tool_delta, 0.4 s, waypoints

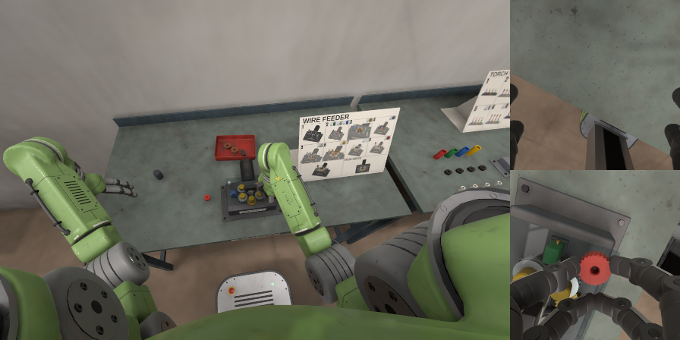R 56 703 322, 1 100 0, 48 -1 -88, 18, tips 18 -17 145, 18 17 145, -18 4 145, -18 -5 145. L -472 610 253, 0 100 0, 80 0 61, 126, tips 18 74 147, 18 -74 147, -18 -74 147, -18 74 147. Base. Head -8 58. Camera 825, 0 85 53, 100 0 0

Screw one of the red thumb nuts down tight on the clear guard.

R499500499500499506485t501533480i501454467m500458464r500542464 L500499500500500500500 B500500500 E499499
